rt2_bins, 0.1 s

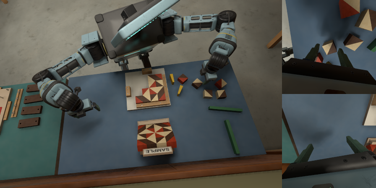R 457 -381 171, -1 0 -100, 0 100 0, 110. L 459 342 86, -8 0 -100, 97 -23 -8, 61. Base. Camera 784 -107 937, -39 5 -92, 32 94 -9

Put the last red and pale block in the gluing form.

0 128 128 128 128 128 128 0 137 147 128 128 124 152 114 128 128 128
